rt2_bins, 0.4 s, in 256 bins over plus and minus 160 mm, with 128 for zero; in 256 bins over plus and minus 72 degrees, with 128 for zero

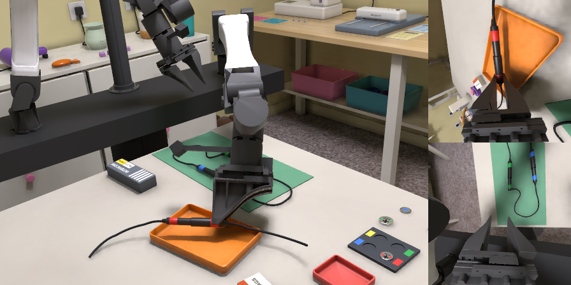R 258 65 925, 35 28 -89, -12 -93 -34, 34. L 593 -124 799, 46 -50 -74, -55 49 -67, 15. Camera 1154 -473 1259, -76 49 -43, 57 82 -8

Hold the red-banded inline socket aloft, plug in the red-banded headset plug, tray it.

0 128 128 128 128 128 128 140 128 124 115 127 126 129 239
